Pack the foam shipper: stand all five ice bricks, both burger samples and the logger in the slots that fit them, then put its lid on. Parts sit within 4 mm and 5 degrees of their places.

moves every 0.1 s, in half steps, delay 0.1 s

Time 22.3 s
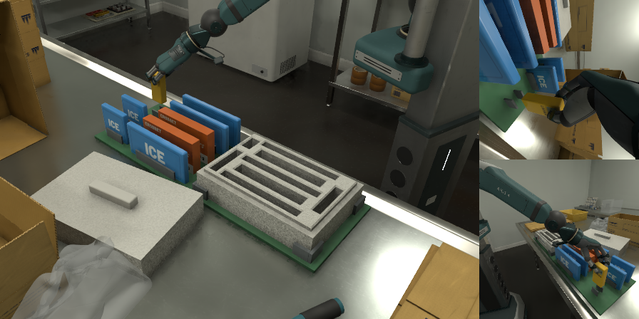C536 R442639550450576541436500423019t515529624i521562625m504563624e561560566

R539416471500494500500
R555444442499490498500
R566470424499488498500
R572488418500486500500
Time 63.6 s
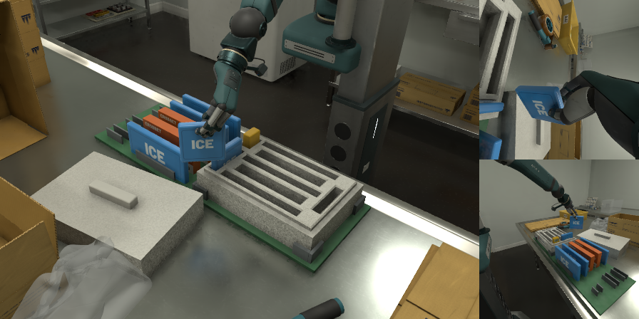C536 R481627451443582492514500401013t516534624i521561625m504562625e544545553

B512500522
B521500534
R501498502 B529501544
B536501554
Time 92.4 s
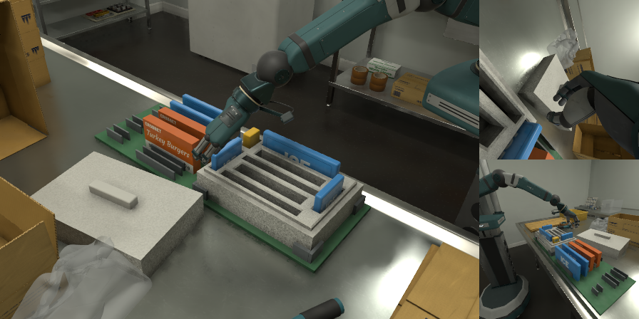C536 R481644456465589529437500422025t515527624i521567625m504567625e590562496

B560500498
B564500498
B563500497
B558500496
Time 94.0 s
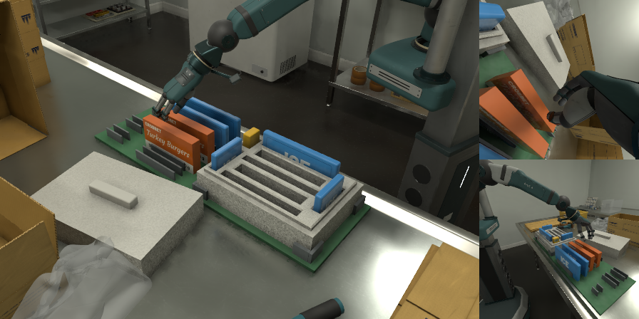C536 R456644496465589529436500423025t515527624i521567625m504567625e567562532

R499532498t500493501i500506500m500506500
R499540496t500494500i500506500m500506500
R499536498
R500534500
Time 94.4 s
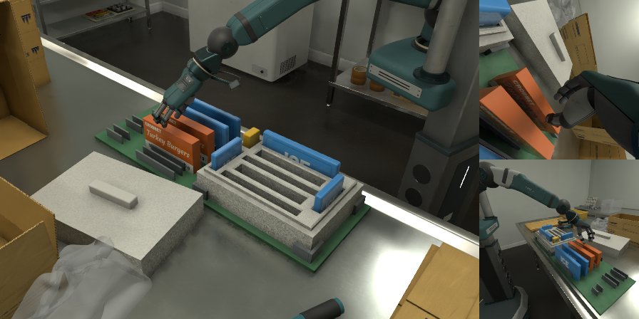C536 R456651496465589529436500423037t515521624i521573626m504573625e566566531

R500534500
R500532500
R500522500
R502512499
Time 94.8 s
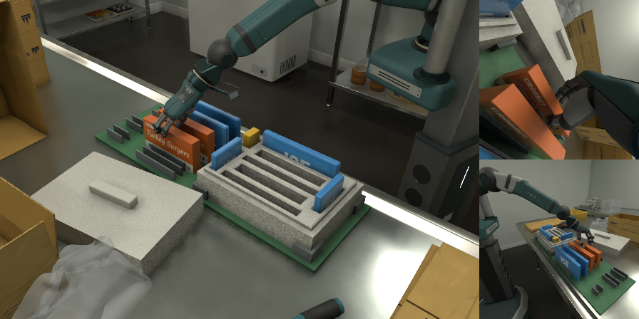C536 R456658496465589529436500423038t515520624i521573626m504574625e565570531

hold
hold
hold
Rt500505500i500495500m500495500
hold
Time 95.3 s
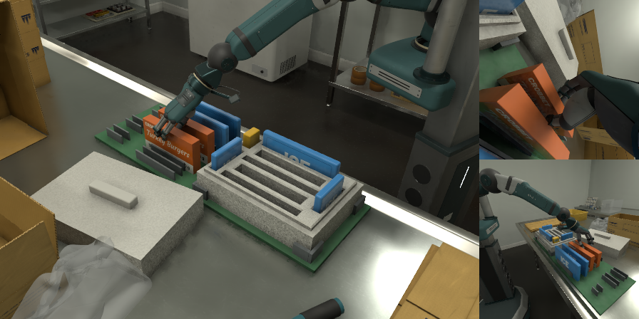C536 R456658495465589529436500423036t515521624i521573626m504573625e565570530

Rt500505500i500494500m500495500
Rt500504500i500494500m500495500
Rt500503500i500494500m500495500
Rt500500501i500499500m500495500
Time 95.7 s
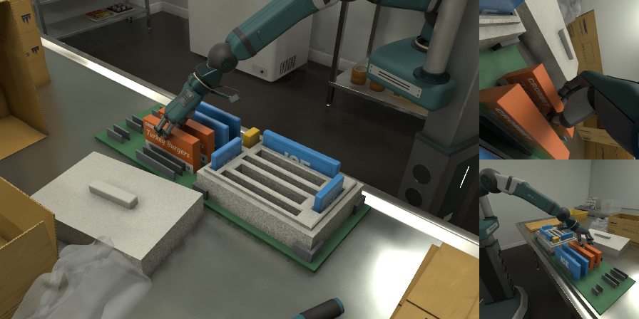C536 R456658495465589529436500423025t515525624i521566626m504566626e565570530

Rt500504499i500496499m500499499
Rt501514496i500492497m500498498
Rt502522493i500487495m500495497
Rt502522493i499486495m500493497
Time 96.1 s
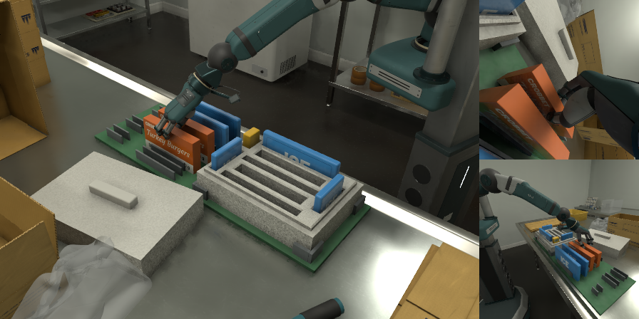C536 R456658495465589529436500423023t515528624i521565625m504566625e565570530

R500488500i499485496m500492498
R500468500
R500436500
R503408501i500485495
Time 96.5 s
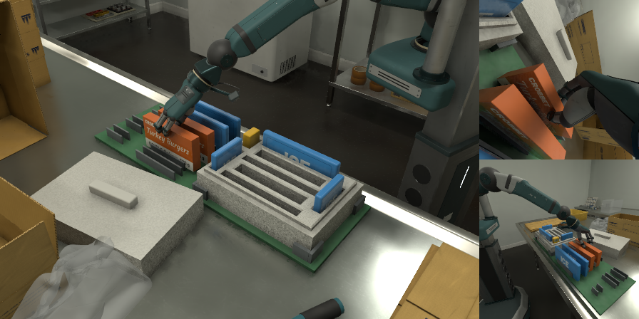C536 R456653495465589529436500423023t515528624i521565626m504565625e566567531

R503390501
R501384502
R517398513499500503500
R546422533498502507500
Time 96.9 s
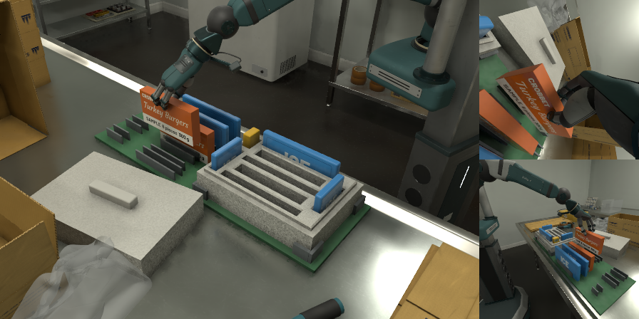C536 R457631496464589529436499423023t515527624i522565626m504565625e571555533

R576450553497504509500
R592474563497504511500
R597488566498504513500
R598494563496504514500
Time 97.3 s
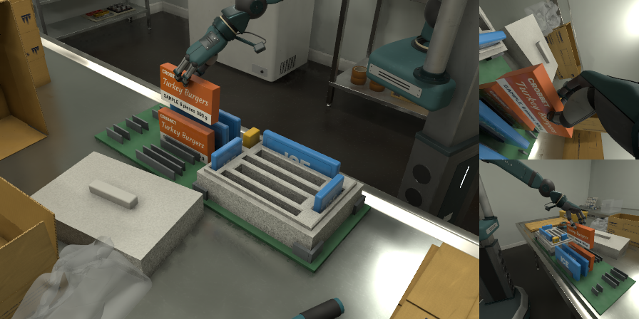C536 R473624507457586528434492425023t515527624i522564626m504565625e585534539

R600492562496506514500
R601492560497504511500
R596494555497504511500
R582494547499504511500
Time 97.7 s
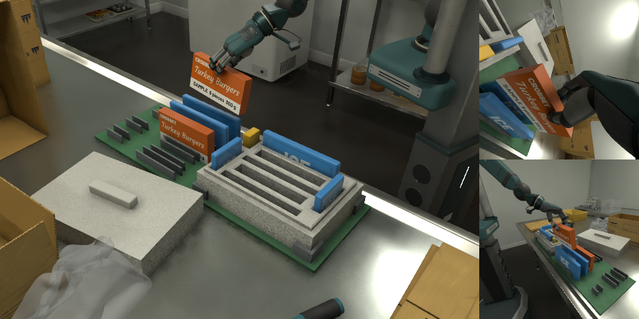C536 R494622519450582527433483428023t515527624i522564625m504565626e600522545

R558496536498502507500
R527498519501502502500
R506500506
R498500501500500500500
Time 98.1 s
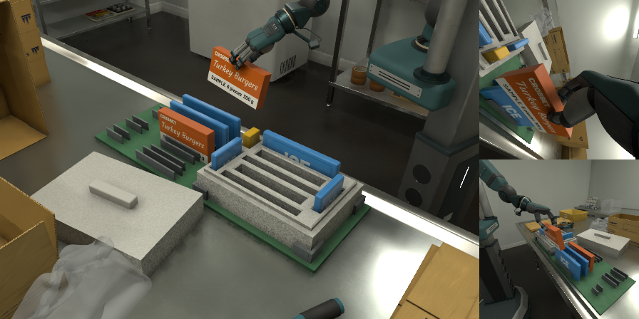C536 R501622523448581527433480428023t515527624i522564625m504565626e605519548

hold
hold
hold
B497500501
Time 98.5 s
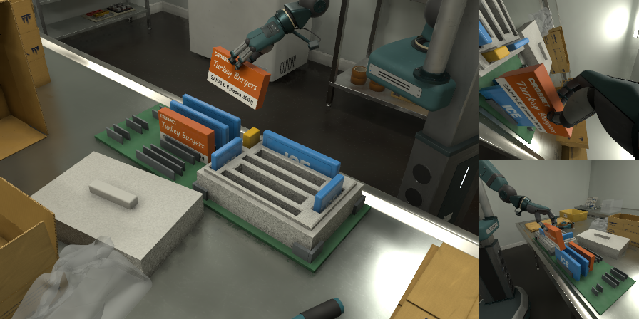C536 R501622523447581527433480429023t515527624i522564625m504565626e605519547

B488500504
B475500508
B461500512
B450499516
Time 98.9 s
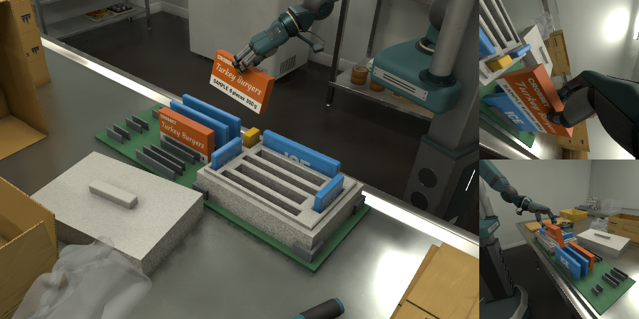C536 R506622513447581526434480427023t515527624i522564625m504565626e610519539

B442499519
B437499520
B434499520
B435499522
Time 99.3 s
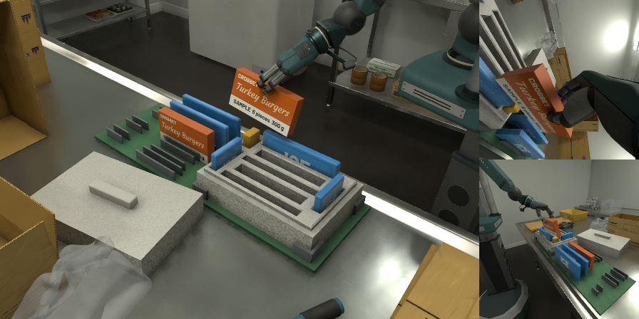C536 R523622484446581523438480424023t515527624i522564625m504565626e624519516

B438499520
B445499518
B455499515
B467499511
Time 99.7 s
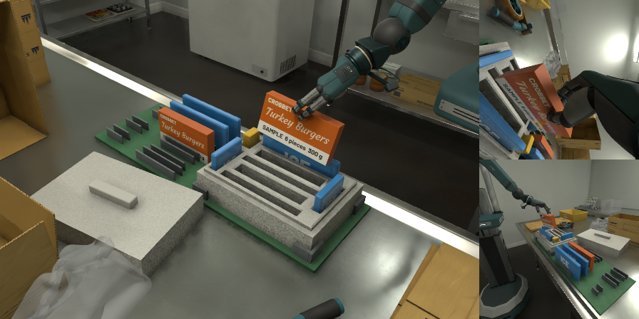C536 R539622458444581520443480420023t515527624i522564625m504565626e638519495

B480500505
hold
hold
hold
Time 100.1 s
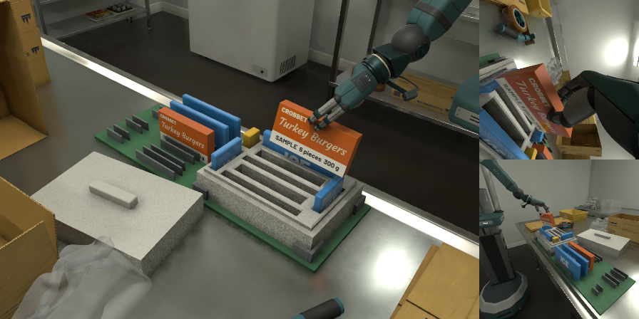C536 R542622453444581520443480420023t515527624i522564625m504565626e642519491

hold
hold
hold
hold
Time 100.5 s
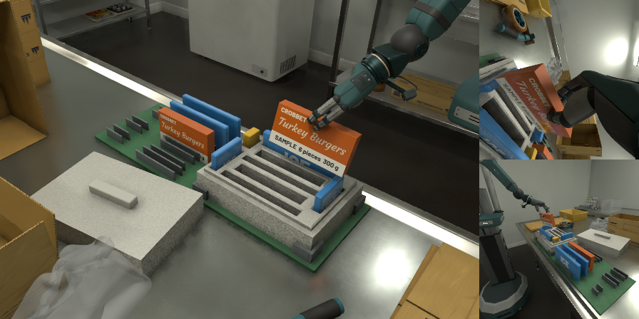C536 R542622453444581520443480420023t515527624i522564625m504565626e642519491

R484502528501504502500
R467508555504510505500
R462528565504510505500
R471546553504508505500
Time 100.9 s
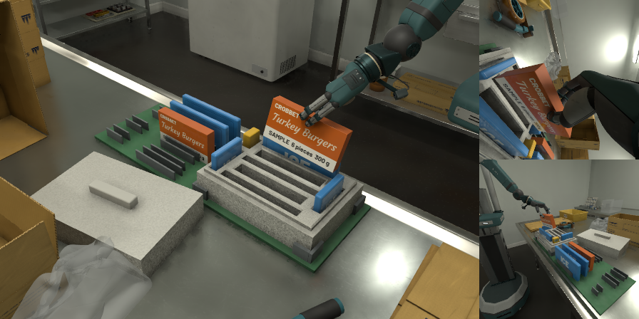C536 R537625461443579524440480423023t515527624i522564625m504565626e638521492

R485554532
R495548512501502502500
R501534504
R501520502
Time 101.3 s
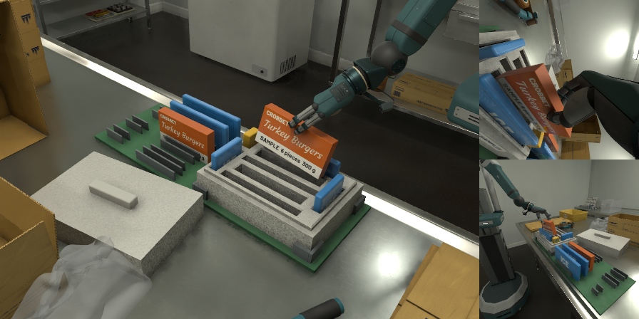C536 R535635465443578526439480424023t515527624i522564625m504565626e630526491

R501510502
R503508501
R507506502
R509504503
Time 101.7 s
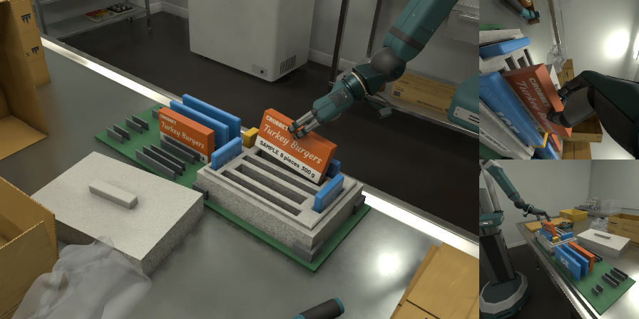C536 R535637466443578526438480424023t515527624i522564625m504565626e629527491

R509504501
R506508498
R503508497
hold
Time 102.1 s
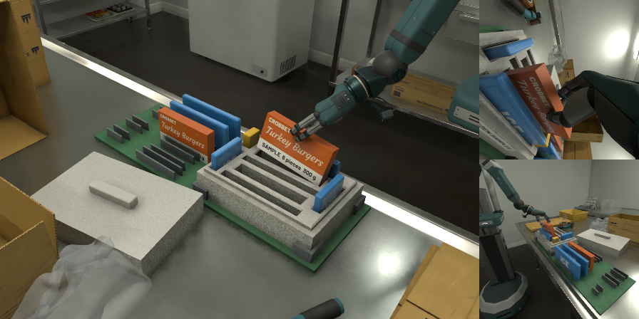C536 R536639465443578525439480424023t516527624i522564625m504565626e628527491

hold
hold
R494508494503500491500
R486520490507498481500
R482530489507500477500
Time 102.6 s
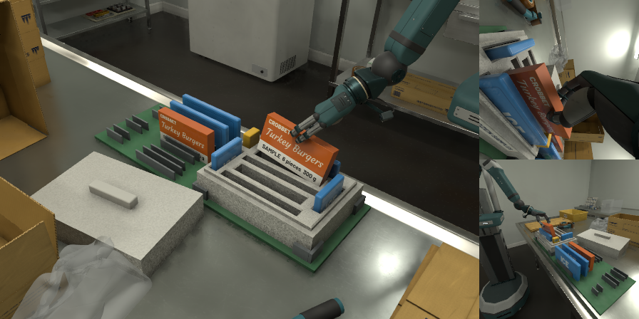C536 R536640464446580526438483423023t516527624i522564625m504565625e627529490

R481536493507500477500
R481538493506500479500
R482536495505502482500
R489528497503502489500
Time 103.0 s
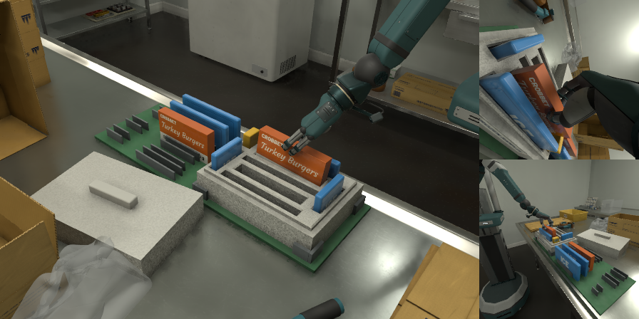C536 R531649463461587531436498423023t516527624i522564625m504565626e621534488

R496520499
hold
Ri498486495m501493496
hold
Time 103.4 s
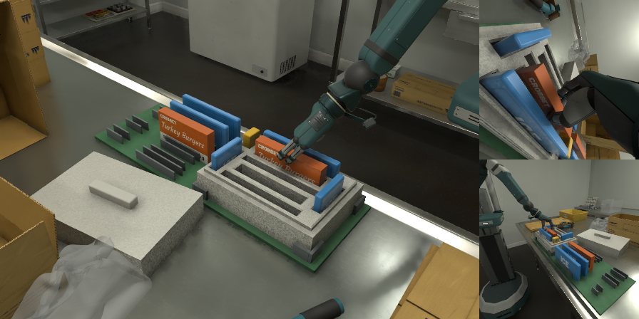C536 R531652463462587531436500423023t516527624i522564625m504565626e619536488

hold
R500500500t501511497i500493498m500496499
Rt501500500i501500500m500500501
R500498500500500500500t500498500i501502500m500502501
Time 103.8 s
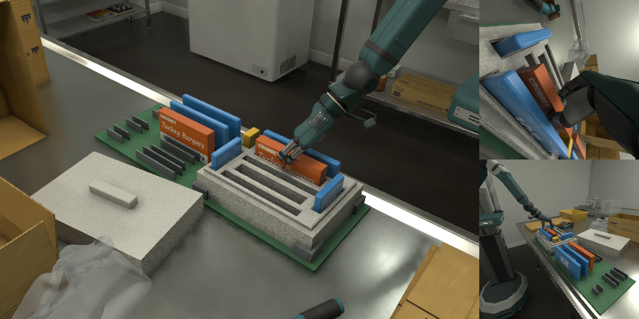C536 R531652463462587531436500423023t516527624i521565625m505565625e619536488

Rt500496500i500504500m500504500
R503498501t499495500i500507500m500506500
Rt499495500
Ri500503500
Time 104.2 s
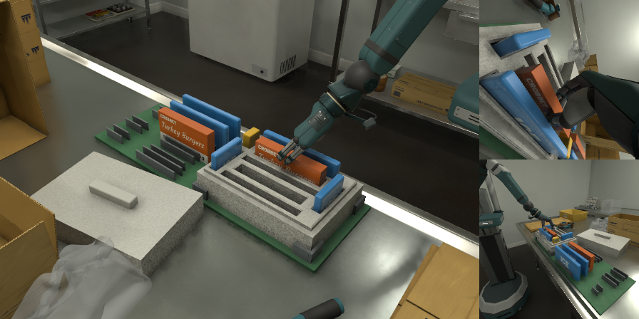C536 R531652463462587531436500423032t515523624i522570626m505570626e619536488

hold
R503488501t500496500
R503468501
R505454482500496500500
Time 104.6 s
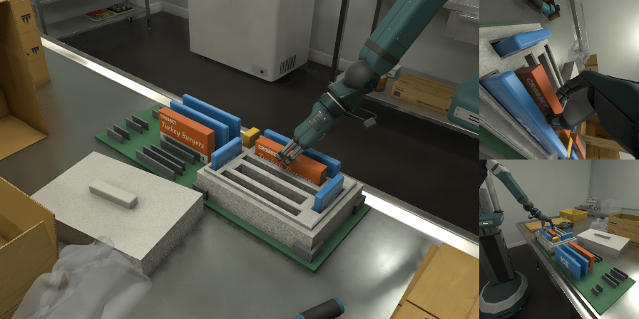C536 R531651463462587531436500423037t515521624i522572626m505572626e621534488

R506454448499492498500t500500501
R513470416497488497500t500502501
R519490397497486497500t500503500
R523504396497484497500
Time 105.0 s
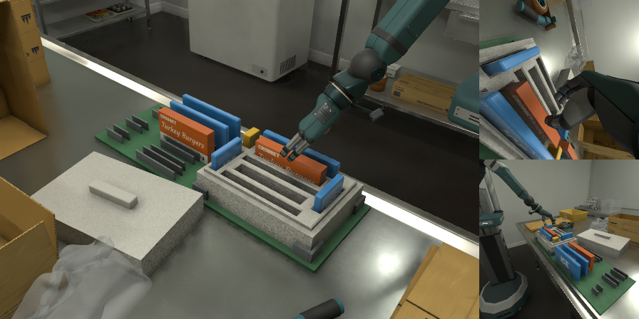C536 R533643451462588528441500419037t515520625i522572626m505572626e624532484

R524506406497486499500
R520504431497490499500
R512502465
hold
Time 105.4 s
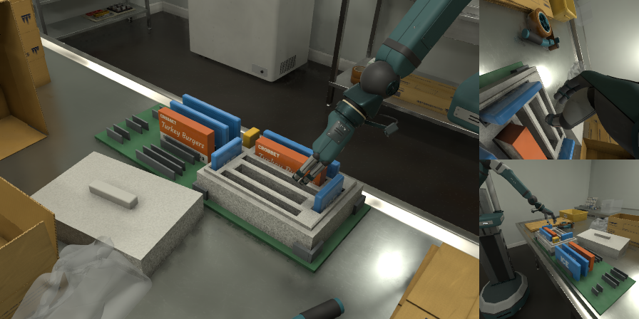C536 R537644435461589523448500415035t515522624i522572626m505572626e625534478

hold
hold
B502500499
B510500497
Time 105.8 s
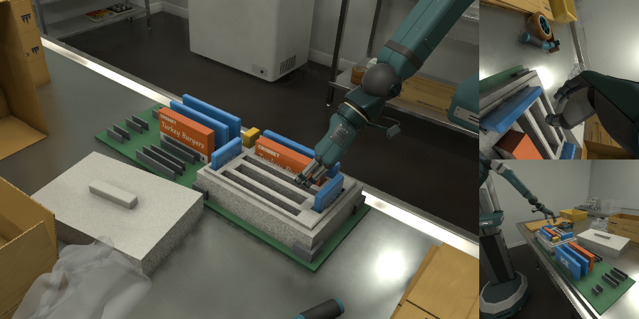C536 R537644434461589523448499414036t515522624i522572626m505572626e625534478

B522500494
B534500490
B544499486
B553499483
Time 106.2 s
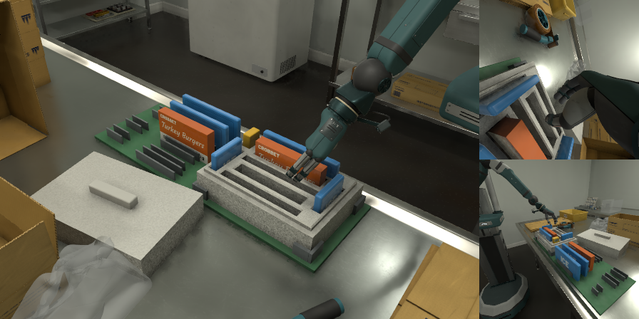C536 R529644444461589524447499415036t515522624i522572626m505572626e616534489

B560499483
B565499483
B569499481
B571498480
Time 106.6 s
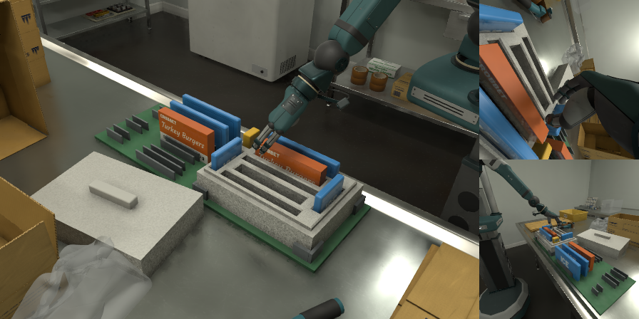C536 R509644475463589526442499418036t515522624i522572626m505572626e600534513

R499500503 B570498480
R500500500 B567499483
B561499486
B554499486
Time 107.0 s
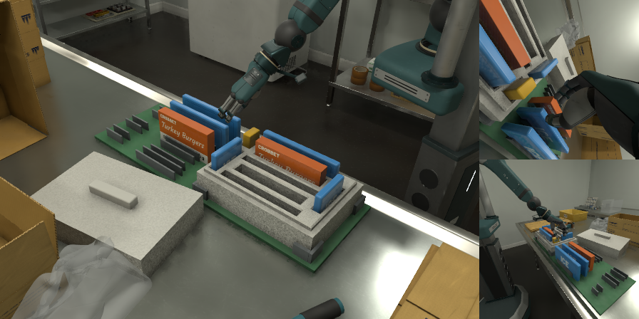C536 R490644506464589527438499422036t515522624i522572626m505572626e583534539

B546499487
B537499491
B525500494
B513500498
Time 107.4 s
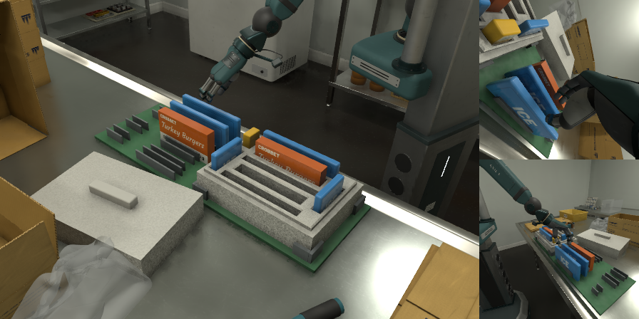C536 R481644524465589529435499424036t515522624i522572626m505572626e575534554

hold
hold
hold
hold
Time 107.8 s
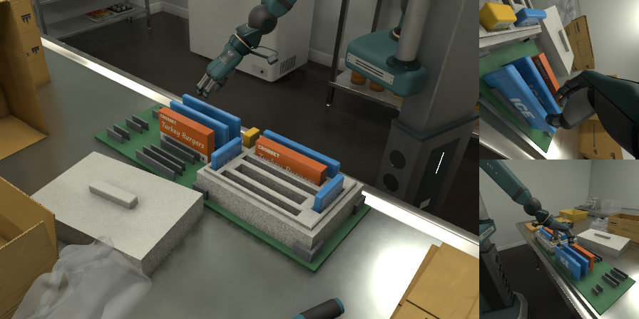C536 R480644525465589529435499424036t515522624i522572626m505572626e574534555

R500516500t500501500i500499500m500499499
R501532497t500506499i499495499m500497499
R501540497t500504500i500496500m500497500
R501538497t500506499i500495499m500497499
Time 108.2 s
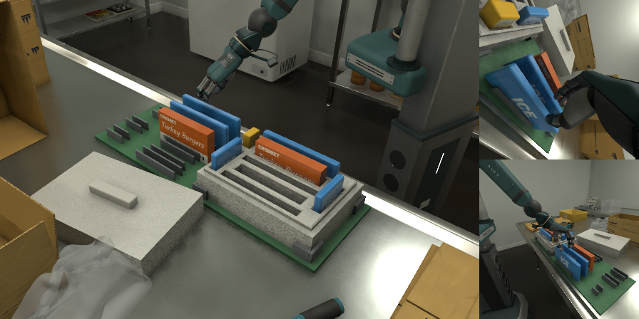C536 R480648525465589529435499424030t515524624i521569625m505570625e572537554

R502536499500500500500t500499500i500501500m499500500
R502536499t500507499i500495499m500497499
R500530500t500498501i500502501m500501501
R500522500t500505500i500497500m500499500
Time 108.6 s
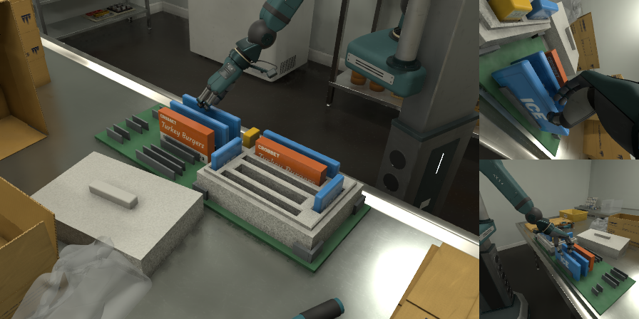C536 R481656525465589529435499424023t515529624i521566625m504568625e568541553

R500512500t500496501i500503501m500501501
hold
Ri500502500
hold
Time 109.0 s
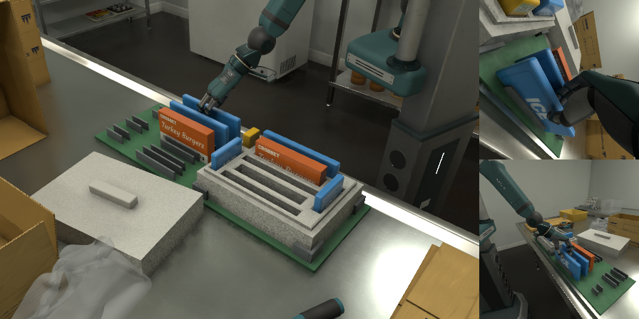C536 R480658525465589529435499424027t515526624i521568626m504568626e568542553

Rt500506500i500494500m500494500
Rt500506500i500495500
Rt500506500i500495500m500494500
Rt500505500i500494500m500494500
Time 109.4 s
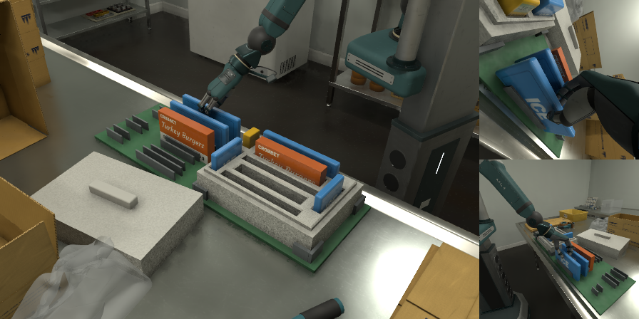C536 R480658525465589529435499424018t515530625i521564626m504563626e568542553

Rt500505500m500494500
Rt500501499i500499499m500498499
Rt501510497i499495498m500497498
Rt502519493i499491496m500495497
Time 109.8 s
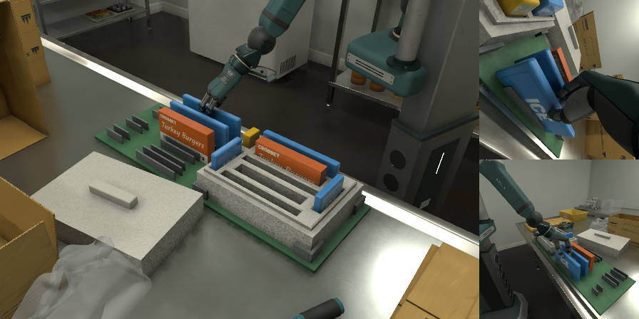C536 R480658525465589529436499424015t515531625i521561625m504561626e568542553

R503496501t502524491i499487495m500492496
R502480499t502522492
R500460500i500486495
R500434500
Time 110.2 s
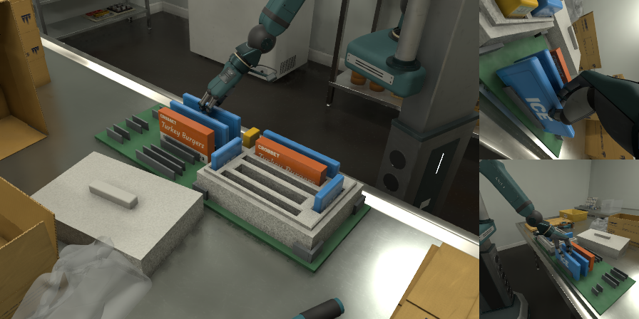C536 R480655525465589529436499424013t516533624i521560625m504561625e569540553

R501412502
R503400501
R501398504
R493404519499502504500
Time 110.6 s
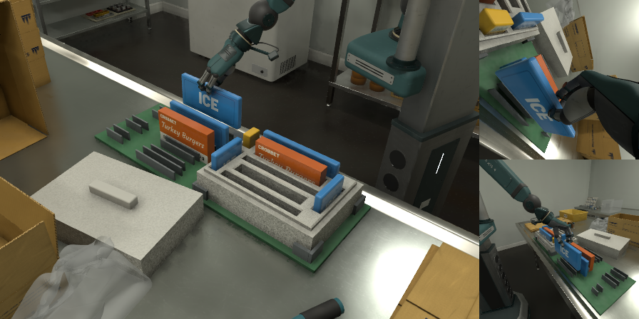C536 R481636525465589529436499424013t516533624i522560625m504561625e578530556

R487416538497506511500
R483442564495512518500
R478466583493514525500
R478482583496514527500
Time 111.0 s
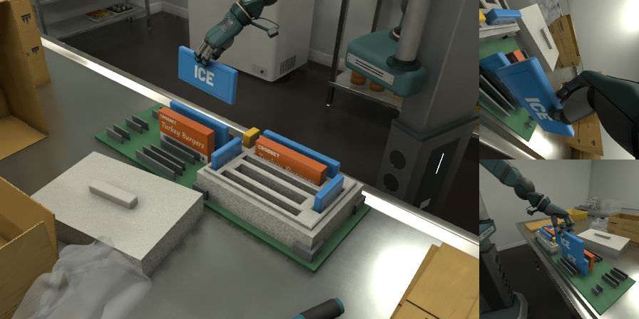C536 R477624536456585529431489428013t516533624i522560625m504561625e584525562

R483488571497512522500
R491492545498508513500
hold
hold
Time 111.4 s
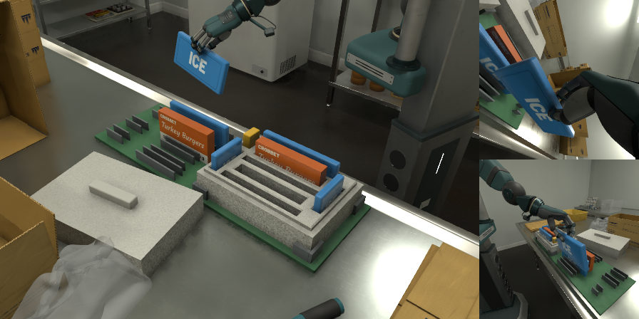C536 R474622546450581530429480433013t516533624i522560625m504561625e584524565

hold
hold
hold
B495500502
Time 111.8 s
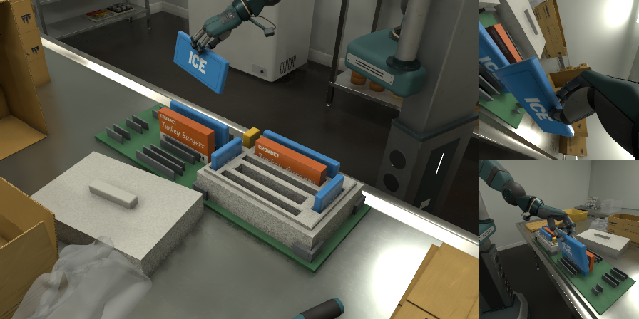C536 R474622546450581530429480433013t516533624i522560625m504561625e584524565

B485500505
B473500508
B463500512
B453499515
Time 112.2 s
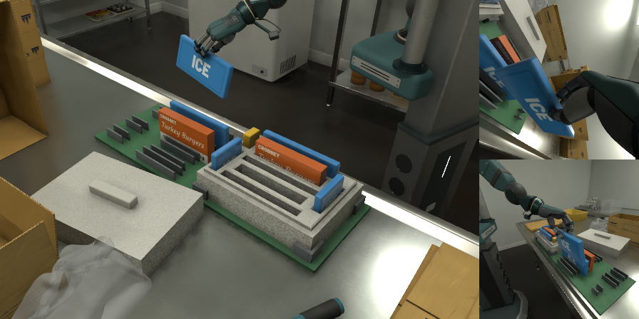C536 R480622535449581529430480431013t516533624i522560625m504561625e589524556

B445499518
B439499519
B434499520
B430499521
